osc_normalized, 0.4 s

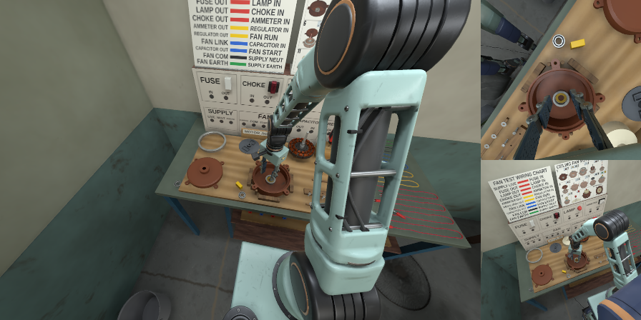R 425 103 109, 0 0 -100, 60 80 0, 45. Base. Camera -5 149 722, 61 12 -78, 19 -98 0

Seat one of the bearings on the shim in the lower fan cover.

[-0.349, 0.408, 0.016, -0.001, -0.002, 0.187, 0.34, 0.000, 0.000, 0.000]
